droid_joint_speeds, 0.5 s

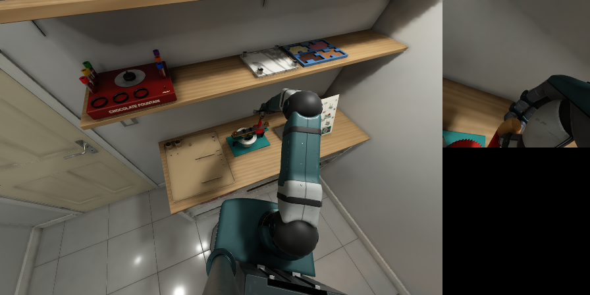R joints -2 58 79 5 0, 754 34 220, 2 0 -100, 100 2 2, 11, tips 16 34 124, 25 62 125, 6 57 125. Torso joints 886. Base. Head 10 58. Camera 8 185 963, 52 9 -85, 17 -99 0

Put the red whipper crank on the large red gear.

[0.00, 0.01, 0.02, -0.04, 0.00, 1.00, 0.000, 0.000, 0.000, 0.000, 0.000, 0.000, 0.000, 0.000, 0.000, 0.000, 0.000, 0.000, 0.000, 0.00, 0.00]
